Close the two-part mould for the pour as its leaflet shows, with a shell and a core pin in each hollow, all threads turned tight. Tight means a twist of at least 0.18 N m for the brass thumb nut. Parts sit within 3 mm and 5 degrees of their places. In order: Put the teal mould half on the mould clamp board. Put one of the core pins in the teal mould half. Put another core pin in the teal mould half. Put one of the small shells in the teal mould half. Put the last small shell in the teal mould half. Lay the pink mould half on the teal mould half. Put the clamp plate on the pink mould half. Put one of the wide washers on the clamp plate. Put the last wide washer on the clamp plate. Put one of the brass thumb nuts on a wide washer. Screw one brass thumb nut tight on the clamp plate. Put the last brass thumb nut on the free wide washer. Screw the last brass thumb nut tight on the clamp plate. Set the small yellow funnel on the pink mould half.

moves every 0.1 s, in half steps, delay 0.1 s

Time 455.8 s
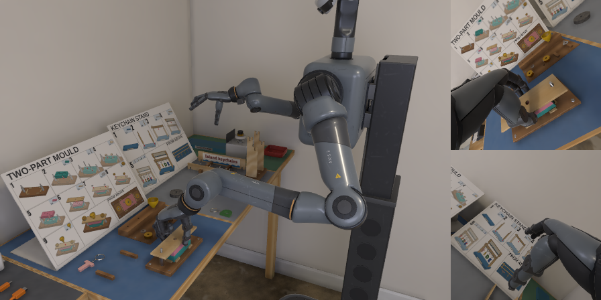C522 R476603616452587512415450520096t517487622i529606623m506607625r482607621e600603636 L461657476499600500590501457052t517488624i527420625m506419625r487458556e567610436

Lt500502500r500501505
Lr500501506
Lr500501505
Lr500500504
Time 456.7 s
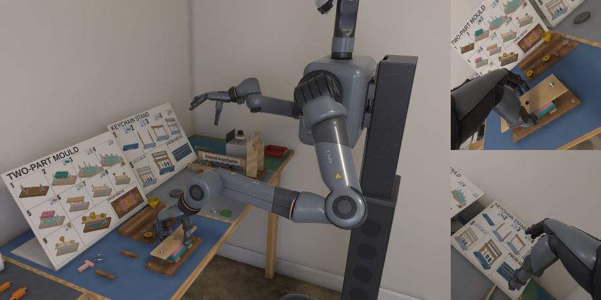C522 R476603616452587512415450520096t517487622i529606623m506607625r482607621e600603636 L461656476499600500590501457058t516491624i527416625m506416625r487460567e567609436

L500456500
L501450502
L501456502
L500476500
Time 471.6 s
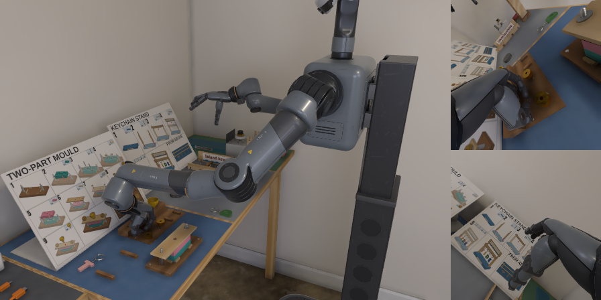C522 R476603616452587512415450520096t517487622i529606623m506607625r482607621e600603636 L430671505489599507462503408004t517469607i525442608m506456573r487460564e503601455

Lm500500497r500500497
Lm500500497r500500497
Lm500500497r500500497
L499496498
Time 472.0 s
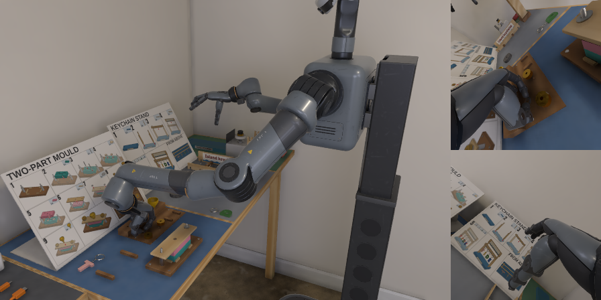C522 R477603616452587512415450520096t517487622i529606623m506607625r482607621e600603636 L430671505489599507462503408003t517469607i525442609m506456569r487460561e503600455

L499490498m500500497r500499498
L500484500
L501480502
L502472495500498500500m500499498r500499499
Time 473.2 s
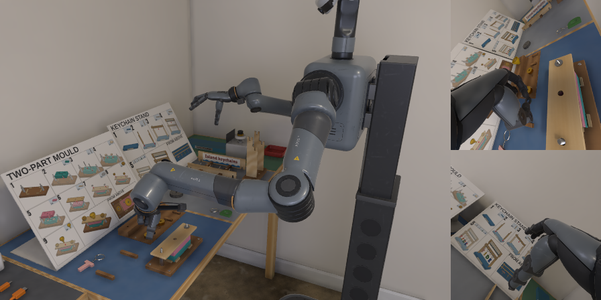C522 R476603616452587512415450520096t517487622i529606623m506607625r482607621e600603636 L445654474487599499528503404004t517469607i525442609m506455565r487458558e539594423

L539480421500450500500
L528490441500462500500
L517502463500476500500
L508510482500488500500
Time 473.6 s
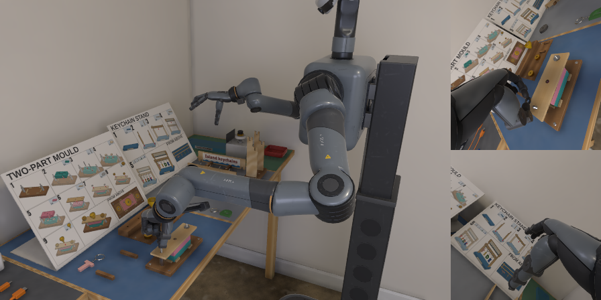C522 R477603616452587512415450520096t517487622i529606623m506607625r482607621e600603636 L452652461487599496555503417004t517469607i525442609m506455565r487458558e554592420

L502514495
L500512500
hold
hold
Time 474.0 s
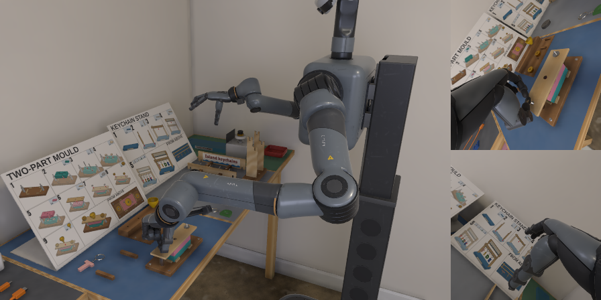C522 R476603616452587512415450520096t517487622i529606623m506607625r482607621e600603636 L452654460488599495557503418004t517469607i525442609m506455565r487458558e555593420

hold
L500502500
L500508500
L500512500498500501500
L500512500
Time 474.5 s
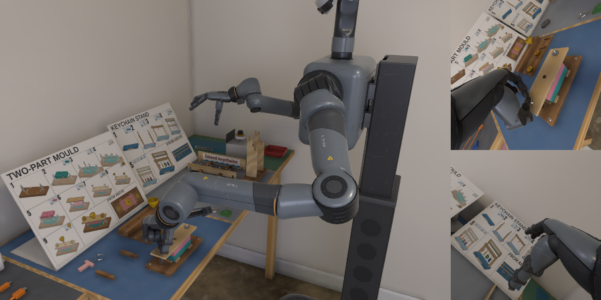C522 R476603616452587512415450520096t517487622i529606623m506607625r482607621e600603636 L452655460487599495556503418004t517469607i525442609m506455565r487458558e555594421

L502510499
L502508499
hold
hold
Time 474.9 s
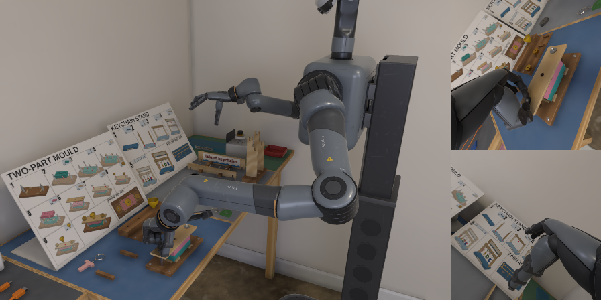C522 R476603616452587512415450520096t517487622i529606623m506607625r482607621e600603636 L452657460487599495556503417004t517469607i525442609m506455565r487458558e555594421

L500500500
Lt500498499i500502499
Lt500501500i500499500
hold
Lt500502500i500498500
Lt500504500i500494500m500501503r500501503
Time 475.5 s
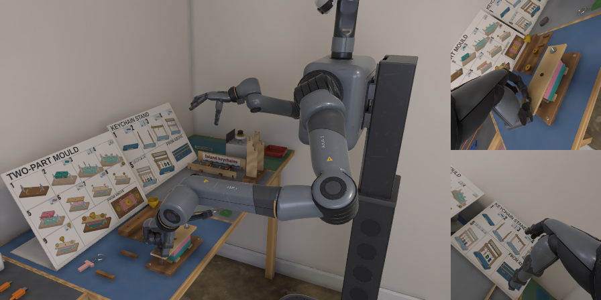C522 R476603616452587512415450520096t517487622i529606623m506607625r482607621e600603636 L452657460487599495556503418005t517469607i525441609m506455565r487458558e555594421

Lt500502500m500500506r500501505
Li500497500m500500506r500501506
Lt500499500m500500506r500501505
Lm500500505
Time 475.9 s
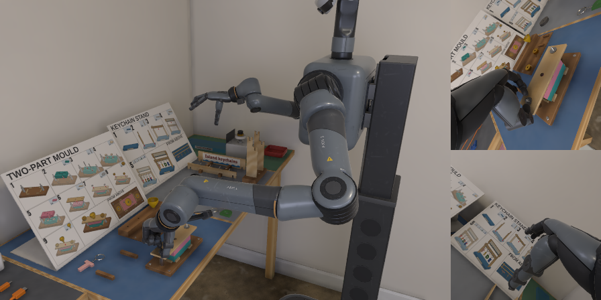C522 R476603616452587512415450520096t517487622i529606623m506607625r482607621e600603636 L452657460487599495556503418009t517472607i525436609m506456570r487459564e555594421

Lr500500502
Lr500500501
hold
hold
L500486500
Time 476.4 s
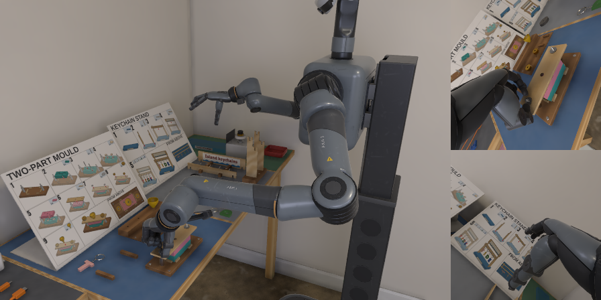C522 R476603616452587512415450520096t517487622i529606623m506607625r482607621e600603636 L452657460487599495556503418009t517471607i525437609m506456575r487460566e555594421

L500464500
L500452500
L500450500
L501462502
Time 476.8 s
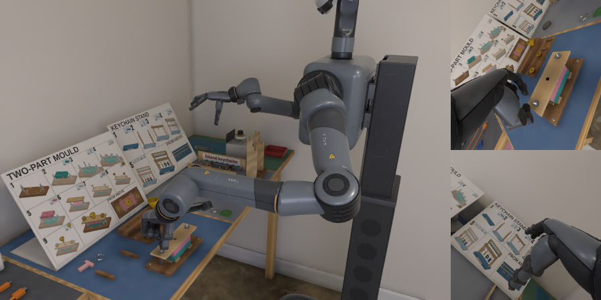C522 R476603616452587512415450520096t517487622i529606623m506607625r482607621e600603636 L452648460487599494556503418008t517471607i525437609m506456575r487460566e555591419

hold
hold
L499500498
hold
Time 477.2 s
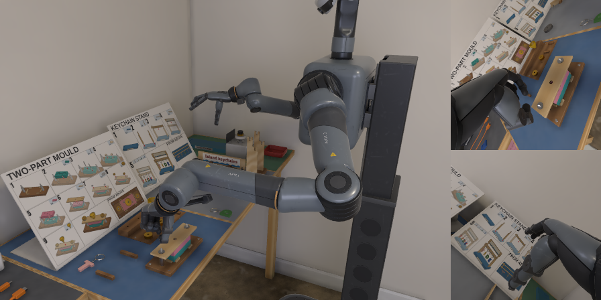C522 R476603616452587512415450520096t517487622i529606623m506607625r482607621e600603636 L452646460487599495556503417008t517471607i525437609m506456575r487460566e555591419

hold
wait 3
Lt500503504i500494506m500500505
Lt499515513i501481515m500497523
Lt500528516i503466515m500475543
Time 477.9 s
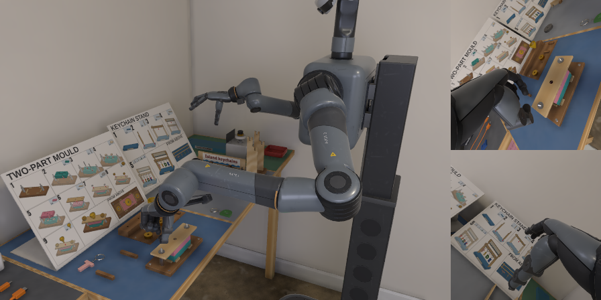C522 R476603616452587512415450520096t517487622i529606623m506607625r482607621e600603636 L452646460487599495556503417016t517475613i526429617m506457582r487460566e555591419

Lt501532511i503466507m500443543
Lt501528502i502480500m500441525
Li501491498m500466506
Lm500485499
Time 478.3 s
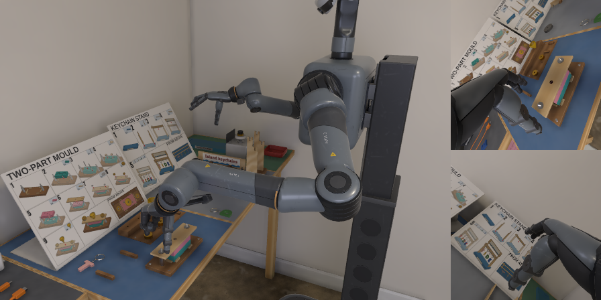C522 R476603616452587512415450520096t517487622i529606623m506607625r482607621e600603636 L452646460487599495556503417096t517510623i529396624m506398625r487460566e555591419

hold
Lt500499500i500502500m500502500
L494502513501498497500t500494502i499507501m500510500
L487508531503494497500t500489501i499511500m500512500
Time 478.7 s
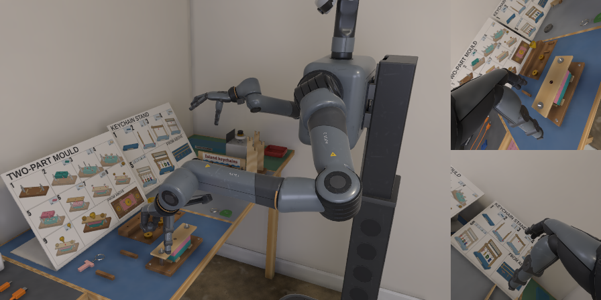C522 R476603616452587512415450520096t517487622i529606623m506607625r482607621e600603636 L452646461488599495557503418094t517511623i528401626m506399625r487460566e555591419

L482510540503492497500t500485501i499508499m500512500
L480510542503492497500t500487500m500512500
L480510542503492497500t499489500i499506499m500512500
L482510542503492497500t499488500i499511500m500512500
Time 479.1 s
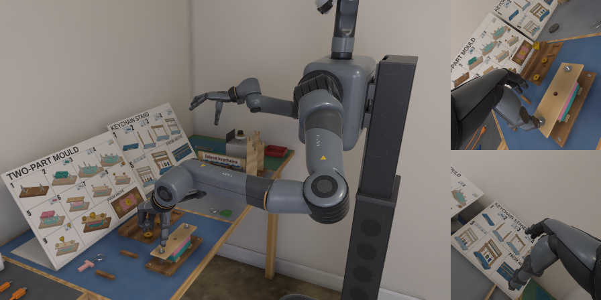C522 R476603616452587512415450520096t517487622i529606623m506607625r482607621e600603636 L448648469491600496561503421069t517496624i528409625m506413625r487460566e550594421

L482510542501492497500t500488500i499512500m500512500
L482510542501492497500t500490500i499512500m500505500
L482510542502492495500t500493500i500505500m500505500
L482510542503492497500t500498500i500505500
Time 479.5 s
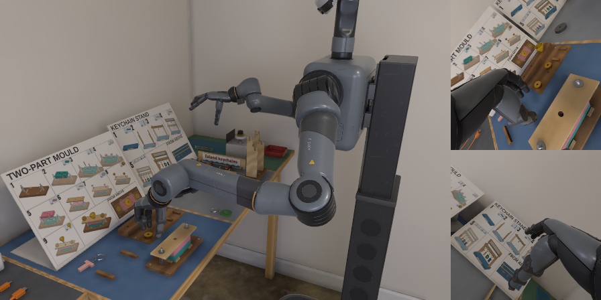C522 R476603616452587512415450520096t517487622i529606623m506607625r482607621e600603636 L444651478494600497566502425043t517483624i526423625m506424625r487460566e544598425

L482510540503492497500t500497500
L484510541503492497500t500496499i500504499m500503499
L482510542503492497500t500499500i500501500m500501500
L482512540503492497500
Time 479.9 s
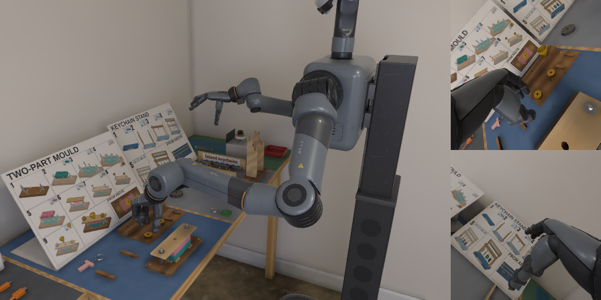C522 R476603616452587512415450520096t517487622i529606623m506607625r482607621e600603636 L440653488498600499572501430035t517479623i526427624m506428624r487460566e537603431

L485516536503492497500t500501500m500499500
L487524531503494497500
L493532520
L499538507500498500500
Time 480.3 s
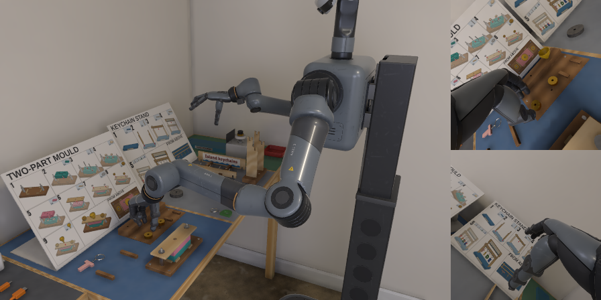C522 R476603616452587512415450520096t517487622i529606623m506607625r482607621e600603636 L437659495501600500574500433036t517479623i526427625m506427624r487460566e533607436

L500528500
hold
L500502500
hold
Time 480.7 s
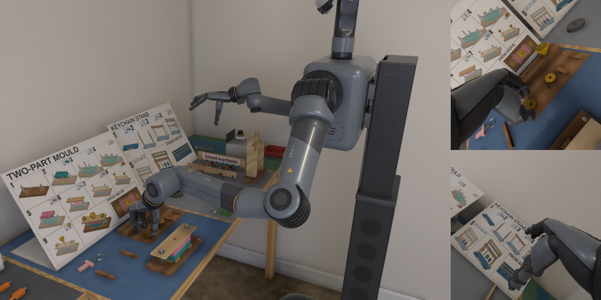C522 R476603616452587512415450520096t517487622i529606623m506607625r482607621e600603636 L437662495500600500575500434036t517480623i526427625m506427624r487460566e533608437

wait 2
L502502499
L502506499
L500510500
L500510500
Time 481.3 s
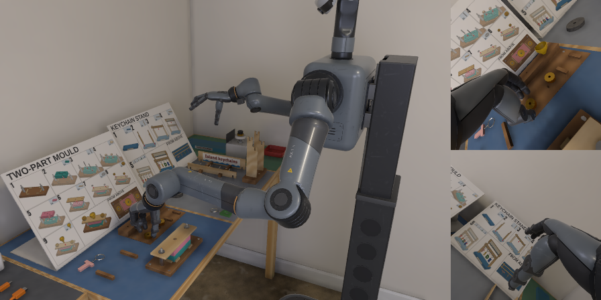C522 R476603616452587512415450520096t517487622i529606623m506607625r482607621e600603636 L437664495500600500575500434036t517480623i526427625m506427624r487460566e533608438

L500510500
L500512500
L500510500
L500508500
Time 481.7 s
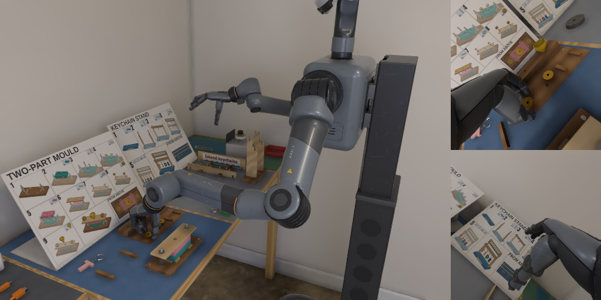C522 R476603616452587512415450520096t517487622i529606623m506607625r482607621e600603636 L437666495500600500575500434036t517480623i526427625m506427624r487460566e534609438

hold
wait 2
Lt500496500i500505500m500504500
Lt500495500
Li499505500m500504500
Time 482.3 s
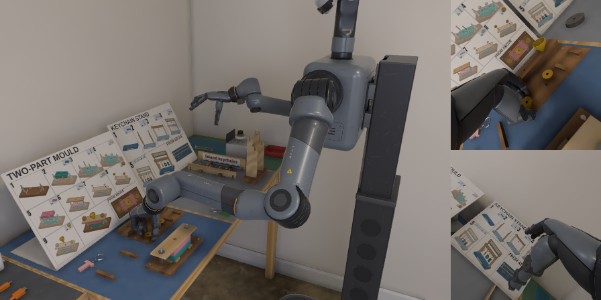C522 R476603616452587512415450520096t517487622i529606623m506607625r482607621e600603636 L437667495500600500575500434033t517478623i526429625m506429624r487460566e534609439

Lt500496500i499506500m500504500
Lt500497500i499505500m500504500
Lt500497500i499506500m500504500
Lt500501500i500501499m500504500
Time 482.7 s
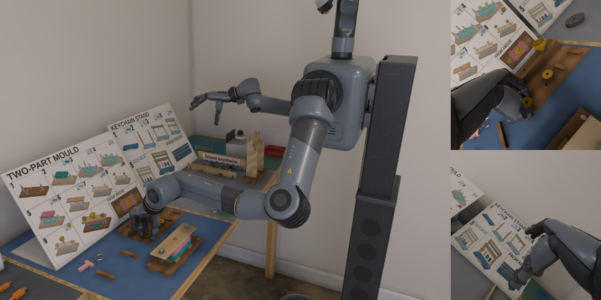C522 R476603616452587512415450520096t517487622i529606623m506607625r482607621e600603636 L437667495500600500575500434023t517474623i525435625m506434624r487460566e533609439

Lm500504500
Lm500504500
Lm500504500
Lt500498500m500500499
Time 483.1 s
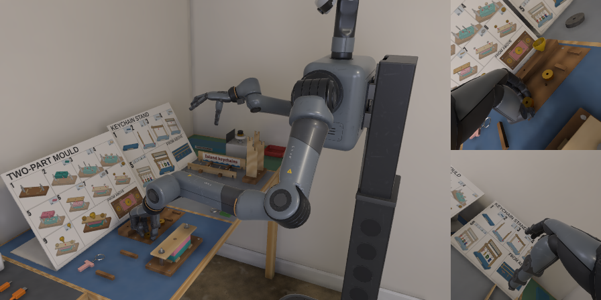C522 R476603616452587512415450520096t517487622i529606623m506607625r482607621e600603636 L437667495500600500575500434022t517475623i525435624m506438625r487460566e533609439

Lt501493499i500501500m500501499r500500499
Lt500494499r500500497
Li500502500m500502500
L500500500t500495499i500503499m500503499r500500497
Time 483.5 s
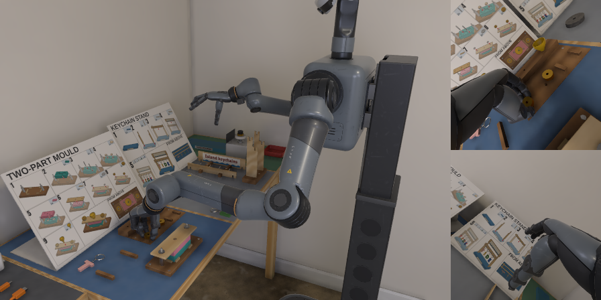C522 R476603616452587512415450520096t517487622i529606623m506607625r482607621e600603636 L437667495500600500575500434020t517473623i525435624m506438624r487460565e533609439

Li500504499m500504499r500500497
Lt501494499
Lt501493499m500504499r500500497
Li500504499r500500497
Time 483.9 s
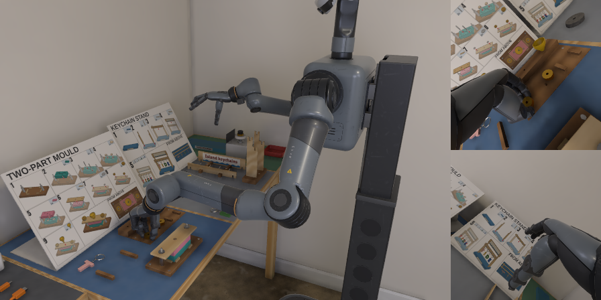C522 R476603616452587512415450520096t517487622i529606623m506607625r482607621e600603636 L437667495500600500575500434019t517473623i525436624m506438624r487460561e533609439

hold
L500502500t500493498m500504498r500499498
Lt500492498
Lr500499499
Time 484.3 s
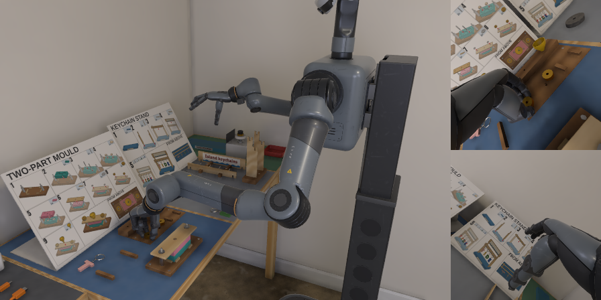C522 R476603616452587512415450520096t517487622i529606623m506607625r482607621e600603636 L437667495500600500575500434019t517472623i525436624m506439624r487459558e533609439

Lt501492498i500505499r500499499
L500500500r500499499
L500494500r500499499
L500488500t501491498m500505499
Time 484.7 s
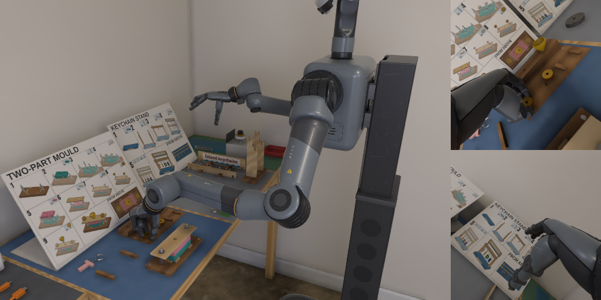C522 R476603616452587512415450520096t517487622i529606623m506607625r482607621e600603636 L437667495500600500575500434019t517472623i525436624m506439624r487458557e533609438

L500484500
L500482500
L502476499m500505498
L502470495
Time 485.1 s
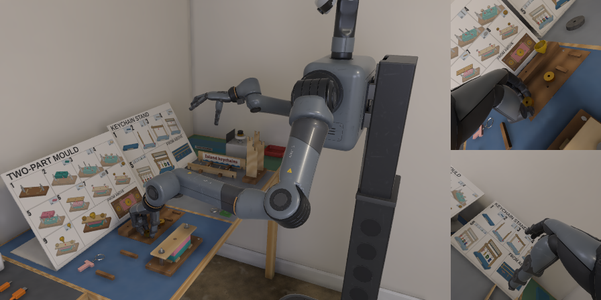C522 R476603616452587512415450520096t517487622i529606623m506607625r482607621e600603636 L437663495500600500575500434019t517472623i525436624m506439625r486457557e533608437

L513464473500486500500
L526462446500466500500
L537464427500452500500
L543466414500446500500
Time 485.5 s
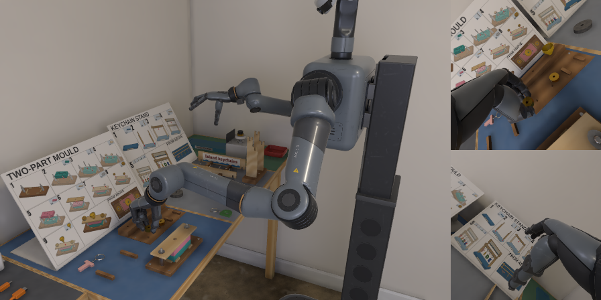C522 R476604616452587512415450520096t517487622i529606623m506607625r482607621e600603636 L441655487500600500585500447019t517472623i525436624m506439625r486457557e544607433

L543470409500444500500
L542474412500444500500
L535478426500452500500
L527484444499464498500
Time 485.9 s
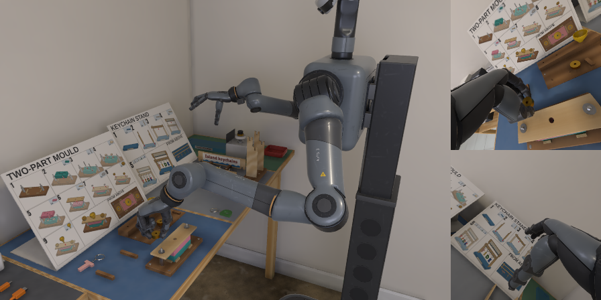C522 R476603616452587512415450520096t517487622i529606623m506607625r482607621e600603636 L450649468500600501599500486019t517472623i525436624m506439625r486457557e560609434

L517494463499476498500
L509506479498486501500
L504512490498494501500
L501512497
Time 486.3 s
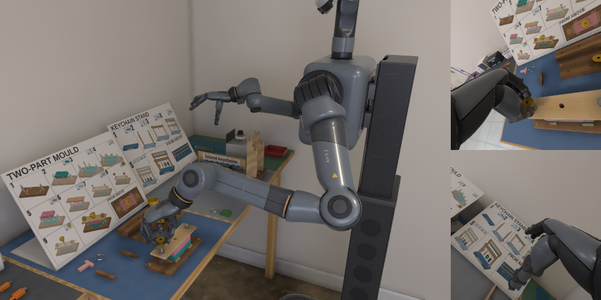C522 R476603616452587512415450520096t517487622i529606623m506607625r482607621e600603636 L453648461500600501600500503019t517472623i525436624m506439625r486457557e564610435

L500508500
hold
hold
hold
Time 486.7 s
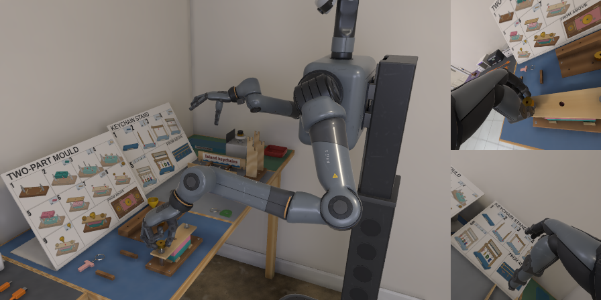C522 R476603616452587512415450520096t517487622i529606623m506607625r482607621e600603636 L453650460500600500600500503019t517472623i525436624m506439625r486457557e564610436

L502504499
L503508501499500498500
L501510502
L500510500
L502510499
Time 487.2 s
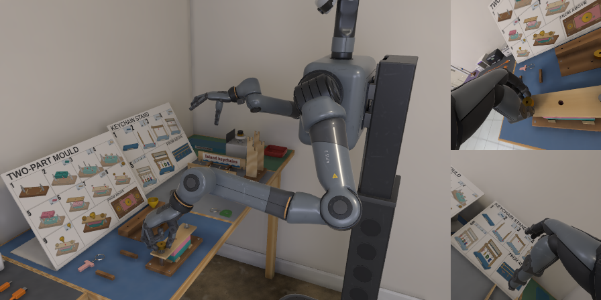C522 R476603616452587512415450520096t517487622i529606623m506607625r482607621e600603636 L454651460501600500600499503019t517472623i525436624m506439625r486457557e564610436

hold
hold
L501500502500526500500
L501500502500554500500
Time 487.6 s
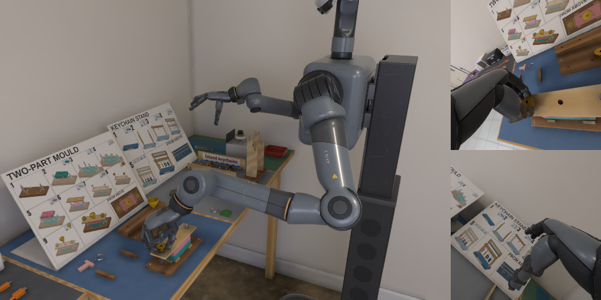C522 R476603616452587512415450520096t517487622i529606623m506607625r482607621e600603636 L454652460500600500600500500018t517472623i525436624m506439625r486457557e564608434

L501500502502564499500
L502500499502564499500
L503500501500564500500e469444454
L501500502500564500500
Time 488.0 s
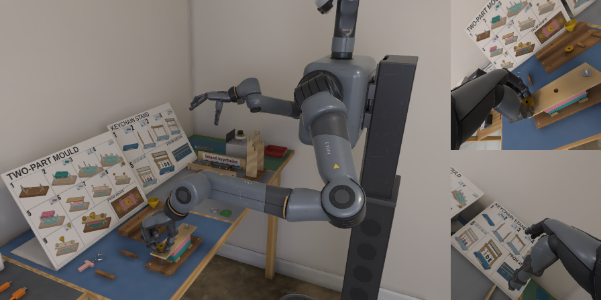C522 R476603616452587512415450520096t517487622i529606623m506607625r482607621e600603636 L454652460500600500589500454018t517472623i525435624m506439625r486457557e559595422

L501500502502562499500
L501500502502562499500
L501500502500564500500
L501500502500560500500
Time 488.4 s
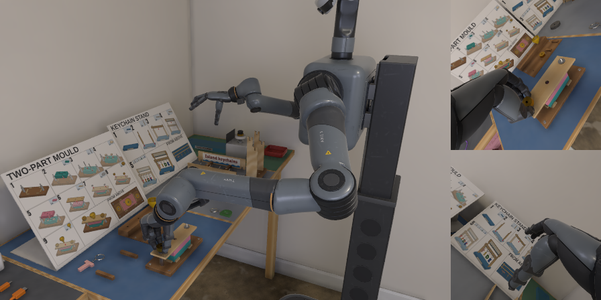C522 R476603616452587512415450520096t517487622i529606623m506607625r482607621e600603636 L454652460500600500562500422018t517472623i525436624m506439625r486457557e551588418

L501500502502538499500
hold
hold
hold
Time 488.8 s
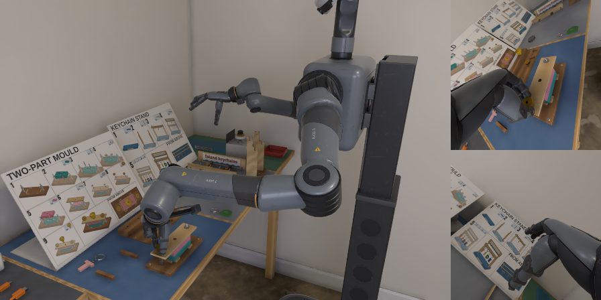C522 R476603616452587512415450520096t517487622i529606623m506607625r482607621e600603636 L454652460500600501537501407018t517472623i525436624m506439624r486457557e545587418

Lt500495499i500503499m500502499
Lt501500500i500501500m500501500
Lt500501500i500499500m500499500
Lt500501500i500498500m500498500
Lt500502500i500497500m500497500
Lt500502500i500497500m500497500
Lt500506500i501494500m500490500r500501504
